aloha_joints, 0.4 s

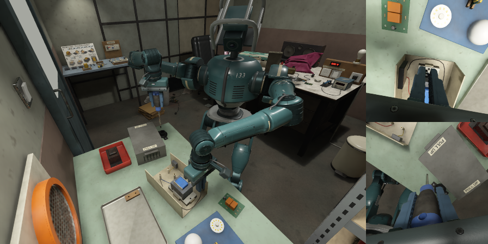R joints 120 60 -94 116 -67 102 -143, 369 -249 297, 0 1 -100, 36 -93 -1, 32. L joints 97 9 -106 58 -76 81 115, 573 58 128, 0 1 -100, 93 -37 -1, 7. Torso joints 372. Base. Camera 925 191 662, -73 -40 -56, -47 88 -3
[1.693, 0.160, -1.857, 1.020, -1.334, 1.420, 2.010, 0.07, 2.094, 1.047, -1.647, 2.028, -1.162, 1.785, -2.493, 0.29, 0.372, 0.000, 0.000, 0.000]

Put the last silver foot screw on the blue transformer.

[1.613, 0.048, -1.877, 0.924, -1.358, 1.367, 2.095, 0.00, 2.095, 1.049, -1.647, 2.029, -1.162, 1.785, -2.493, 0.00, 0.372, 0.000, 0.000, 0.000]
